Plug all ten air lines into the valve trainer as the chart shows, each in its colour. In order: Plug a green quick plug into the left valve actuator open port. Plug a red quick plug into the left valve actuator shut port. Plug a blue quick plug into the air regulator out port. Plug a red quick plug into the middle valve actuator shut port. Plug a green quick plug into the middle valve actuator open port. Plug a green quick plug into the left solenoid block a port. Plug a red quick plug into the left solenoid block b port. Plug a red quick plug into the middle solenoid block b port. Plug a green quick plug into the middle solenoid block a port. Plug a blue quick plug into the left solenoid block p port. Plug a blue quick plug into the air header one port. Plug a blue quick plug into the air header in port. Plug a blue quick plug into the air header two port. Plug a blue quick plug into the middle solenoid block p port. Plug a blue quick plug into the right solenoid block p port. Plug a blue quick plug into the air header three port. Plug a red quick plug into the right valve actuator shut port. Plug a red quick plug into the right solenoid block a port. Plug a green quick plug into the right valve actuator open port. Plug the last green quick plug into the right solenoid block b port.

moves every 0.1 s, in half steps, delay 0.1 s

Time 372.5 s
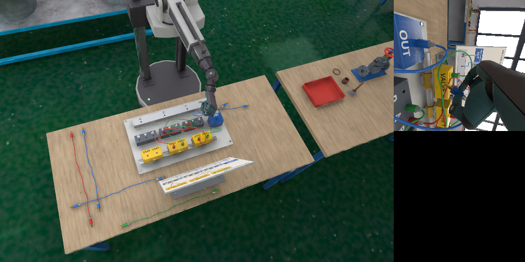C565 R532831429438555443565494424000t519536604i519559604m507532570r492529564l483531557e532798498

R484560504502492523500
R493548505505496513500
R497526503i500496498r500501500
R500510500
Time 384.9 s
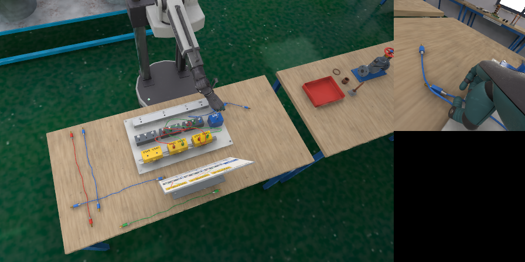C565 R565865467526595520561500421003t518532604i518563605m506536587r491531579l482532570e524809498

B497525500
B496535500
B495543500
B494550500
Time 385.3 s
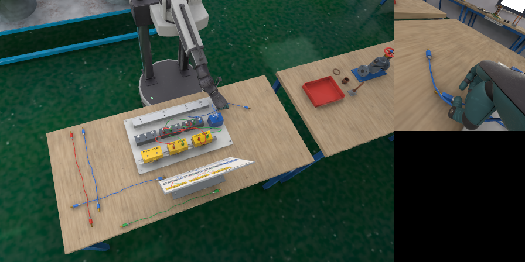C565 R575865472526595520561500421003t518532604i518563605m506536587r491531579l482532570e536809505

B494556501
B493559501
B493560500
B493559500
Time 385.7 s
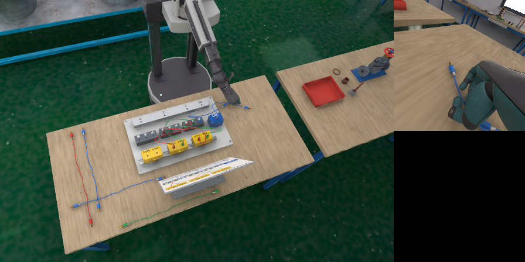C565 R596865483526595520561500421003t518532604i518563605m506536587r491531579l482532570e558809516

B494556500
B494552500
B495545500
B496536501
